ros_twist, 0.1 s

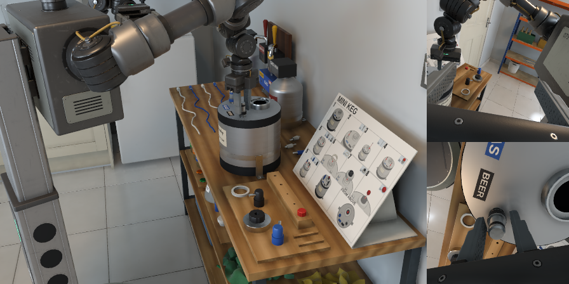R 551 -93 233, 0 0 -100, 96 26 0, 34. L 376 230 486, -4 -99 -11, -100 3 7, 110. Camera -233 -1286 833, 44 78 -45, 86 -51 -5

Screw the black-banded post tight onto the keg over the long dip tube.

right_twist: {linear: {x: -0.001, y: -0.002, z: -0.003}, angular: {x: -0.01, y: -0.07, z: 0.02}}
right_gripper: {position: 0.000}
left_twist: {linear: {x: 0.000, y: 0.000, z: 0.000}, angular: {x: 0.00, y: 0.00, z: 0.00}}
left_gripper: {position: 0.110}
